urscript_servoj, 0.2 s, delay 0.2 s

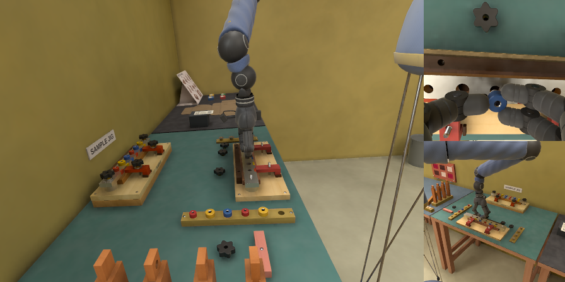R joints 90 35 -123 120 -65 -16 -105, 563 -187 75, -1 -7 -100, 13 -99 7, 11, tips 0 -17 157, 15 17 160, -15 15 160. Torso joints 877. Camera 511 586 426, 21 -91 -36, -98 -19 -9
servoj([1.5724, 0.6087, -2.1495, 2.0953, -1.1342, -0.2849, -1.8352])
rq_move(237)
set_thumb([0.000, -0.017, 0.157])
set_index([0.015, 0.017, 0.160])
set_middle([-0.015, 0.015, 0.160])
set_torso([0.877])

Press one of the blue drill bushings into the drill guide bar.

servoj([1.5667, 0.5912, -2.1586, 2.0797, -1.1380, -0.2874, -1.8371])
rq_move(255)
set_thumb([0.000, -0.009, 0.152])
set_index([0.015, 0.007, 0.155])
set_middle([-0.015, 0.007, 0.155])
set_torso([0.876])
